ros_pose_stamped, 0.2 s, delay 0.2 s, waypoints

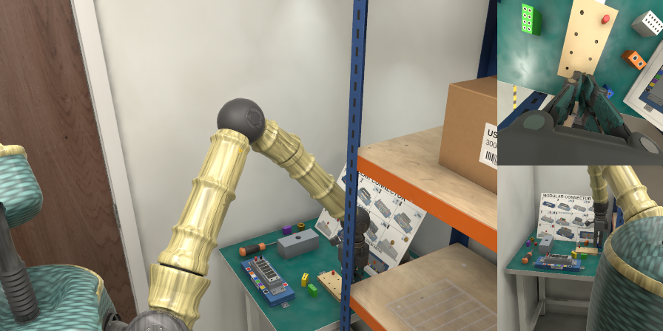R 468 -756 59, 0 0 -100, 36 -93 0, 7. Camera -611 -378 1009, 90 -6 -43, -10 -99 -6
pose: {position: {x: 0.4676, y: -0.7560, z: 0.0586}, orientation: {x: 0.983, y: 0.182, z: -0.001, w: 0.001}}
gripper: {position: 0.0074}

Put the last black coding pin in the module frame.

pose: {position: {x: 0.4858, y: -0.6921, z: 0.0899}, orientation: {x: 0.931, y: 0.365, z: 0.001, w: 0.000}}
gripper: {position: 0.0000}
